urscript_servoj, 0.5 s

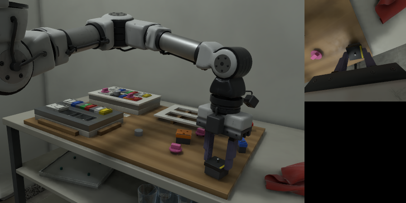R joints -14 101 95 112 81 81 -92, 586 -302 55, 0 1 -100, -8 -100 -1, 44. Torso joints 633. Base. Camera 70 -532 339, 73 62 -27, 66 -75 5
servoj([-0.2523, 1.7661, 1.6661, 1.9549, 1.4186, 1.4161, -1.5984])
rq_move(154)
set_torso([0.633])
set_base([0.000, 0.000, 0.0000])

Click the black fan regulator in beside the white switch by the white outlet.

servoj([-0.4298, 1.8458, 1.5308, 2.0736, 1.3065, 1.4772, -1.7420])
rq_move(177)
set_base([0.000, 0.000, -0.0002])
